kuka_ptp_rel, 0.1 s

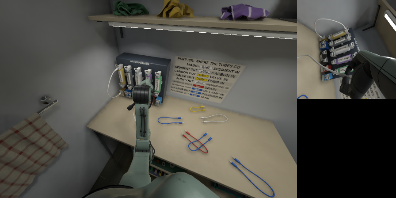R joints 53 33 135 -6 -108 -35, 397 -465 322, -8 -56 -83, 84 -48 25, 3, tips 24 37 129, 25 63 130, 8 54 75, -13 52 67. Torso joints 572. Base. Head -51 43. Camera 83 -64 758, 46 -57 -68, -77 -63 0

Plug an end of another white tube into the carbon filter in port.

GRIP(0.0)
SET_base({forward 8.6, left -0.1, turn_left -2.13})
